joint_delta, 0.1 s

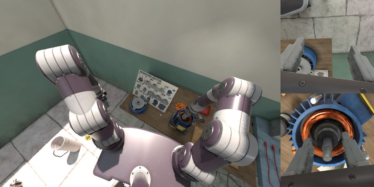R joints 13 22 42 98 0 17 -55, 386 -265 187, 0 0 -100, -66 75 0, 52. L joints 42 6 25 122 0 26 -71, 270 378 297, 0 0 -100, 47 88 0, 80. Torso joints 849. Base. Camera 12 20 914, 55 16 -82, 27 -96 0

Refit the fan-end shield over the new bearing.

R500460482522501537499500 L501500500500500500499500 B500500500
